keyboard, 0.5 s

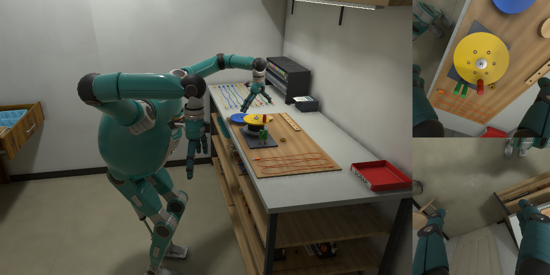R -42 489 819, 0 100 0, 22 0 97, 126, tips 0 -75 146, 12 74 147, -12 74 147. L 258 614 1568, 0 100 0, 79 0 61, 126, tips 0 102 126, 12 -101 129, -12 -102 129. Base. Camera 785, -1 45 89, 100 2 0

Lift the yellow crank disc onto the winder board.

L> a1 f48 s1 thumb 0 -16 13 index 0 18 11 middle 0 17 12
